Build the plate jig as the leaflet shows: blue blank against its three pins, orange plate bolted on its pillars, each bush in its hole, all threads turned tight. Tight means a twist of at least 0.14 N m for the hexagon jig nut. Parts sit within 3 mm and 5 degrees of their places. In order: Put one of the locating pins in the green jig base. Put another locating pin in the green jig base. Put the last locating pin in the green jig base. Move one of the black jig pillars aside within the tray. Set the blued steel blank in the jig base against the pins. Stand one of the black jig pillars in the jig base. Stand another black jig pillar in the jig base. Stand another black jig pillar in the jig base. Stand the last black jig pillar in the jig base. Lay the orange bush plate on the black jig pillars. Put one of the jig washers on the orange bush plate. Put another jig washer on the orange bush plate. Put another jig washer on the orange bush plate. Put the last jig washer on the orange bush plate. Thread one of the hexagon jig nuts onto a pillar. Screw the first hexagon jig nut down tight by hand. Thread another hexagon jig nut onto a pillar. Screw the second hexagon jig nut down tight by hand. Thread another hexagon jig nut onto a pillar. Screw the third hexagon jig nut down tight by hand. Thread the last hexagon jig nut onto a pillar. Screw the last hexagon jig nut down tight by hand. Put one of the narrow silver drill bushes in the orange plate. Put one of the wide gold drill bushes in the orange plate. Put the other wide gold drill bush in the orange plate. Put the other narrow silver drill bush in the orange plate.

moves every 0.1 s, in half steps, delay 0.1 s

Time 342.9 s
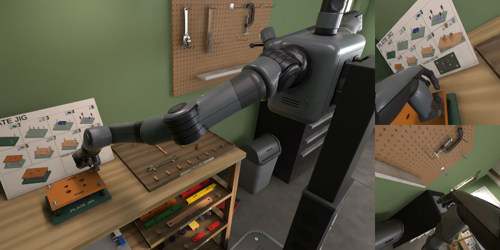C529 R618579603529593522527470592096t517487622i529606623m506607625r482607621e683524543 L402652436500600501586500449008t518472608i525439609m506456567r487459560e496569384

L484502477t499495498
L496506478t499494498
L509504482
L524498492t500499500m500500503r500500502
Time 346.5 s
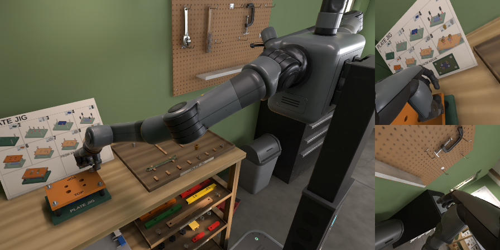C529 R618579603529593521527471592096t517487622i529606623m506607625r482607621e683523543 L403652438500600501586500449006t518470608i525439609m506457575r487460566e496569385

L484502463t496497500
R492498497 L491502456
R487496494 L493504457t491496499
L491504460t489497499
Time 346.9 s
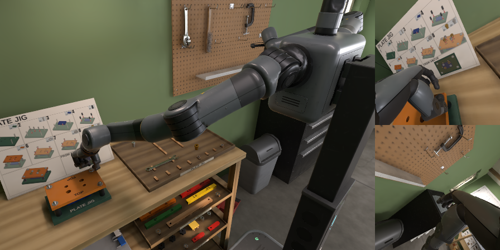C529 R619580604529593521528471592096t517487622i529606623m506607625r482607621e683524543 L402651437500600501586501449006t525470608i525439608m506457575r487460566e495569385

R489494491 L488502471t489495498
R496498495 Lt499499500
R508502503 L502498511t502501500
R514504507 L503496517t503502500
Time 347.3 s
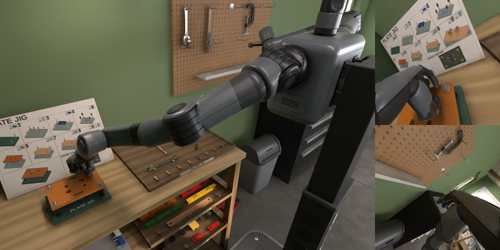C529 R615579602529593522527470592096t517487622i529606623m506607625r482607621e682524544 L400653429500600501586501450003t514467607i525439608m506457575r487460566e496568382

R511502505 L503496514
Le508518503
L498502496e515534503
R495498497 L498504492e519542503
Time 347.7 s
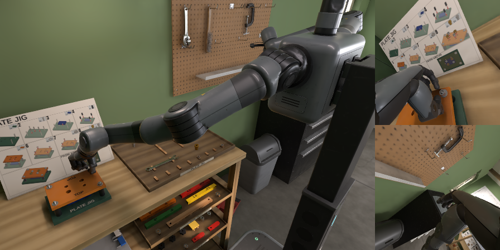C529 R618579604529593521527471592096t517487622i529606623m506607625r482607621e683523543 L400651432500600501586501449005t517469607i525439608m506457575r487460566e496570384

L499500494e519544508
R499502502 L502500497e521544512
L502498497e519542518
Le519542522
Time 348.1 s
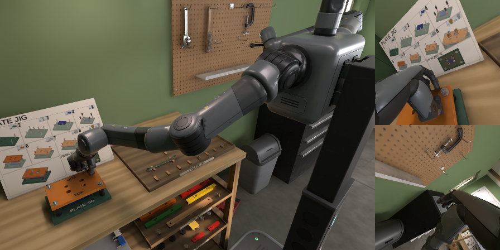C529 R618579603529593521527470592096t517487622i529606623m506607625r482607621e683524543 L400652432500600501586500449005t517469607i525439608m506457575r487460566e500579386

L499502497e517540528
Le517538533
L498500499e514534536
L500500500e510524528
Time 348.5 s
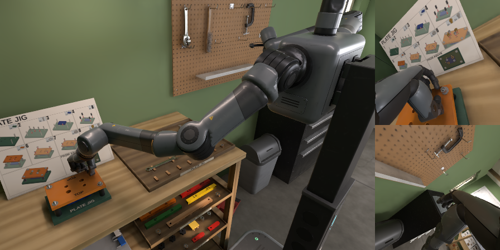C529 R617579603529593521527470592096t517487622i529606623m506607625r482607621e683524543 L400652431500600501586501449005t517469607i525439608m506457575r487460566e504588391

hold
hold
hold
L512498522
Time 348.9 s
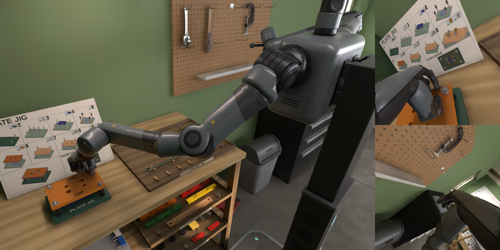C529 R617579603529593521527470592096t517487622i529606623m506607625r482607621e683524543 L400652431500600501586500449005t517469607i525439608m506457575r487460566e506591395

L520498542
L510500536
L492500516
L481500497t501498500
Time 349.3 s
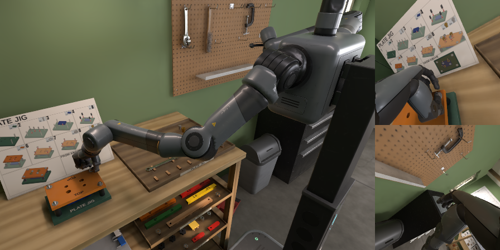C529 R617579603529593522527470592096t517487622i529606623m506607625r482607621e683524543 L403652437500600501586500449007t517471608i525439608m506457575r487460566e507592396

L478502483
L485502476t500495498
L501504477
L514502486t500496499
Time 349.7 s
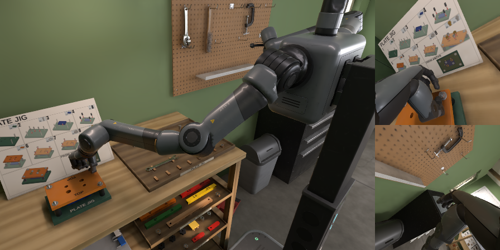C529 R618579603529593521527470592096t517487622i529606623m506607625r482607621e683524543 L400652434500600501586501449006t517470608i525439608m506457575r487460566e505591396

L524498497t500499500
L527496511t500501500
L522498522i500501500
L509504526
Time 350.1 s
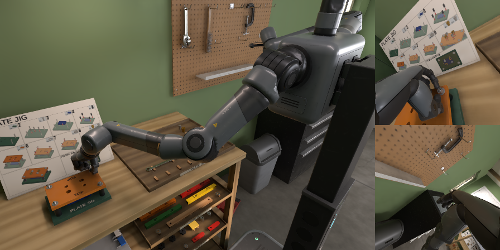C529 R618579603529593521527470592096t517487622i529606623m506607625r482607621e683524543 L403651434499600501586501449005t517467607i525436609m506457575r487460566e508593393

L493502524i500503499
L480500516i500501500
L477502502
L477498487
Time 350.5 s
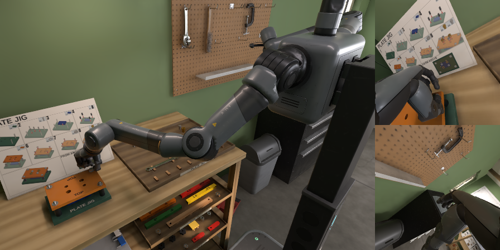C529 R617579603529593521527470592096t517487622i529606623m506607625r482607621e683524543 L403652438500600501586500449005t518469607i525439609m506457575r487460566e507593396

L479498474
L484500466t496495499
L493502464t495494498
R491496496 L509506479t496495498
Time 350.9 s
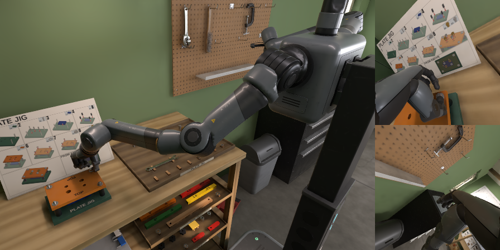C529 R619580603529593521527471592096t517487622i529606623m506607625r482607621e683524543 L401651435500600500586501449008t519472609i525439609m506457575r487460566e505591396

R498498499 L521500497t499499500
L526496515t500501500
L523496527
R505502503 L513500535t501501500
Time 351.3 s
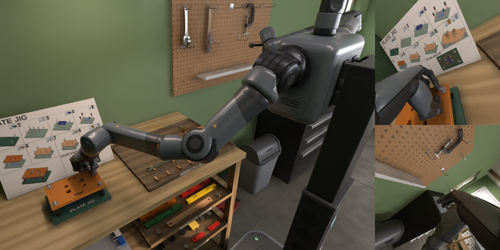C529 R617579603529593522527470592096t517487622i529606623m506607625r482607621e682524544 L403652432500600501586501449005t516468607i526435611m506457575r487460566e508593392

L498502528i500503498
L481500514i500501499
L475502498
L477500484
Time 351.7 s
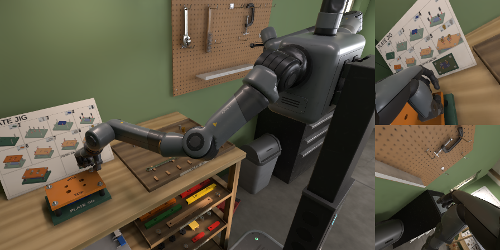C529 R618579603529593521527470592096t517487622i529606623m506607625r482607621e683524543 L403652438500600501586500449005t517469607i525439608m506457575r487460566e507593396

R498500499 L479500474
L484502466t496495499
R491498496 L492502461t493494498
L506502473t495493497
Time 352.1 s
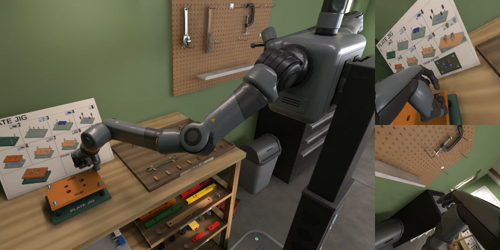C529 R619580604529593521528471592096t517487622i529606623m506607625r482607621e683524543 L401651436500600500586500449009t521473610i525439608m506457575r487460566e505591397

L520504492t499498499
L524498514t500501500
R509502504 L523494530t501502501
L516498542
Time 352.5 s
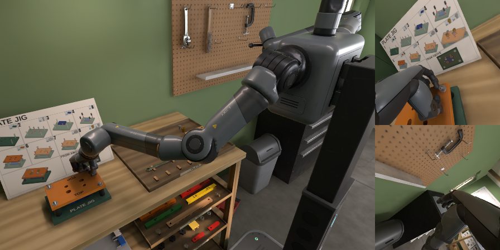C529 R616579603529593522527470592096t517487622i529606623m506607625r482607621e682524544 L403652431499600501586501450005t517467607i525436610m506457575r487460566e508593392

R508502503 L503502536
L483500518
L474502499
R494498498 L474500481
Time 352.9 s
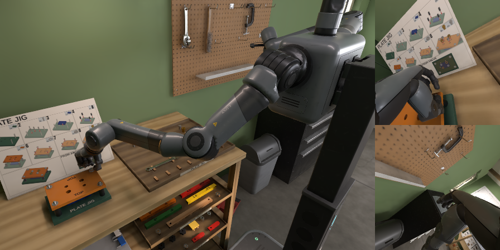C529 R618579603529593521527471592096t517487622i529606623m506607625r482607621e683523543 L404652439500600501586501449005t517469608i525439609m506457575r487460566e507593396

L478500471
L488500463t496496498
R493498496 L494500458
R488496492 L495502461t493495498
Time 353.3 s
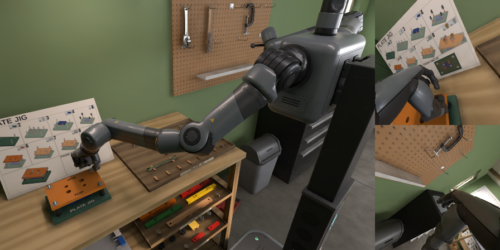C529 R619580604529593521528471592096t517487622i529606623m506607625r482607621e683524543 L401651437500600501586500449008t524472609i525439609m506457575r487460566e505591397

L493502478t493495498
R497498498 L498502496t498499500
R508502506 L502498511t500501500
R513504506 L506496513
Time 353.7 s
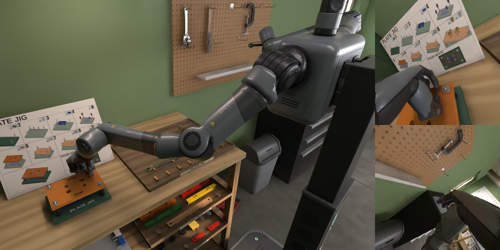C529 R616579602529593522527470592096t517487622i529606623m506607625r482607621e682524544 L400652430500600501586501449003t516467607i525439609m506457575r487460566e506591394

L503498507
hold
L499502497
L508502498
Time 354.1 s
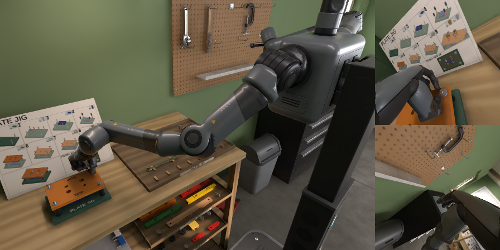C529 R618579603529593521527471592096t517487622i529606623m506607625r482607621e683524543 L401652433500600501586501449005t517469607i525439609m506457575r487460566e506591395

R499500502 L522500500
L526498512
L521498523i500501500
L511502527
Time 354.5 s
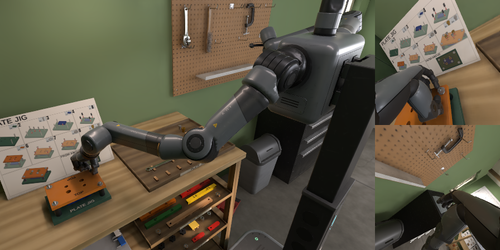C529 R617579603529593521527470592096t517487622i529606623m506607625r482607621e683524543 L403652433500600501586501449006t517469607i525436610m506457575r487460566e508593393

L496502524i500503499
R498500499 L481498514i500501500
L476500501
L476500486t500499500i500499500
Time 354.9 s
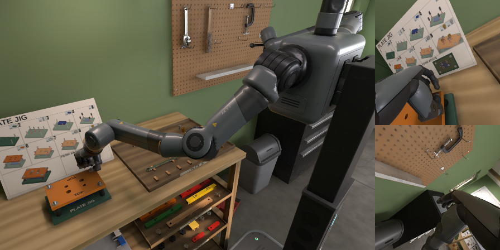C529 R618579603529593521527470592096t517487622i529606623m506607625r482607621e683524543 L403652438500600501586500449005t517470607i525439609m506457575r487460566e507593396

L478500476
L484500466t496495499
R491498496 L492502461t493494498
R489496495 L507504476t495494498
